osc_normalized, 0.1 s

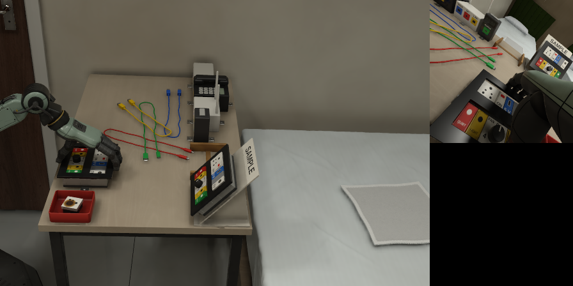R 378 304 40, -1 2 -100, 85 53 0, 115, tips 20 -30 137, 27 142 138, 6 142 139, -16 142 135. Base. Camera 1308 -698 1013, -38 74 -55, 87 49 6

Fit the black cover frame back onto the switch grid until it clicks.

[0.000, 0.001, -0.009, 0.000, 0.000, 0.000, -1.00, 0.000, 0.000, 0.000, 0.000, 0.000, 0.000, 0.000, 0.000, 0.000, 0.000, 0.000, 0.000, 0.000, 0.000, 0.000]
